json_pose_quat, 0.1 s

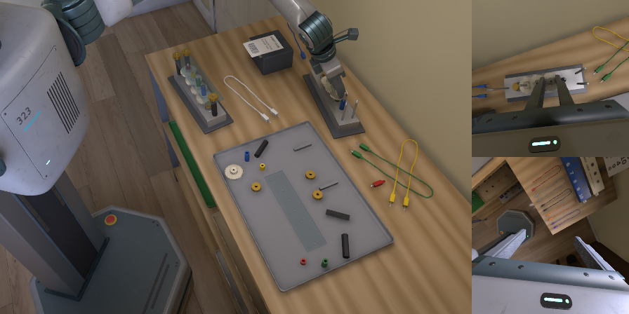R 332 -501 1228, 0 0 -100, 0 -100 0, 128. L 682 514 868, 37 21 -91, 48 -88 0, 28. Base. Camera 644 -458 1789, -17 57 -80, 97 26 -2
{"right": {"position": [0.332, -0.501, 1.228], "rotation": [0.001, -1.000, 0.000, 0.001], "gripper": 0.128}, "left": {"position": [0.682, 0.514, 0.868], "rotation": [0.055, -0.945, -0.244, -0.209], "gripper": 0.028}, "base": [0.000, 0.000, 0.000]}

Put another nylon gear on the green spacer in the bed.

{"left": {"position": [0.683, 0.515, 0.868], "rotation": [0.054, -0.945, -0.244, -0.209], "gripper": 0.033}}
